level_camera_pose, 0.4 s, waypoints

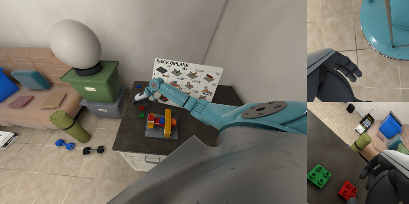R -84 561 455, 0 100 0, -99 0 11, 27, tips 17 18 106, 16 76 108, 6 43 74. L -171 940 -325, 34 72 -60, 44 -69 -58, 52, tips 15 -13 124, 21 -80 125, 4 -80 125. Base. Head -34 49. Camera 1493, 0 75 66, 100 0 0
R479640364500600500401500511027t500500500i500500500m500500500 L457735169534572440544431442052t500500500i500500500m500500500 B500500500 E500500

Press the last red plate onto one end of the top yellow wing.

R479647363500600501401500511028 Lt499500500
